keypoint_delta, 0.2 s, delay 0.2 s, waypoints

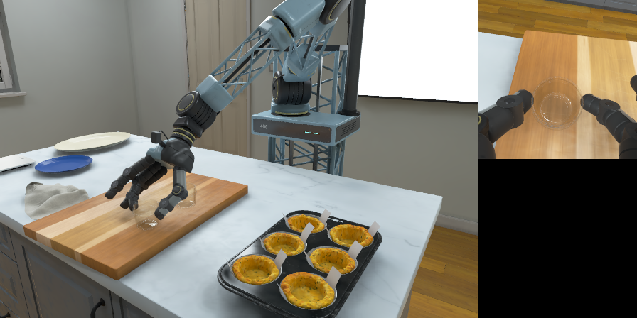R -218 352 749, -37 69 -62, -87 -3 49, 57, tips 0 -41 176, 30 95 176, 0 39 178, -30 95 176. Camera 428, 0 30 95, 100 1 0

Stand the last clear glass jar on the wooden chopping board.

R501498499505502499497503504t500499500i500501500m500501500r500500500
